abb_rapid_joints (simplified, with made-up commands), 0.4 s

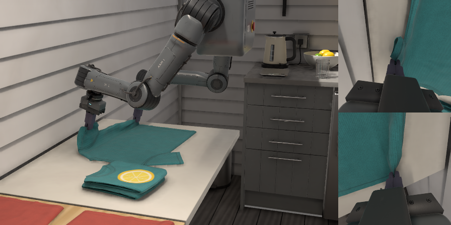R joints 4 11 -7 98 -58 -82 -16, 461 -208 40, 26 -4 -97, 96 -13 26, 4. L joints 30 8 -23 78 -82 -75 5, 544 113 92, 26 -4 -96, -96 12 -26, 3. Torso joints 516. Base. Camera -336 1748 647, 30 -92 -26, -95 -31 -1
T_ROB_R: MoveAbsJ [3.7,11.1,-7.2,97.8,-57.8,-81.6,-16.0], v10, fine, tool0;
T_ROB_R: g_MoveTo 3.7;
T_ROB_L: MoveAbsJ [29.7,8.5,-22.5,78.1,-81.9,-74.8,5.2], v10, fine, tool0;
T_ROB_L: g_MoveTo 3.4;
Set_torso [516.3];
Set_base [0.0,0.0,0.0];

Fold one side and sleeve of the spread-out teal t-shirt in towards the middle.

T_ROB_R: MoveAbsJ [1.5,23.9,-20.2,105.1,-44.9,-73.9,-11.6], v150, fine, tool0;
T_ROB_R: g_MoveTo 0.0;
T_ROB_L: MoveAbsJ [20.0,11.0,-20.5,93.8,-79.0,-77.3,3.5], v200, fine, tool0;
T_ROB_L: g_MoveTo 0.9;
Set_base [-0.1,0.0,0.0];
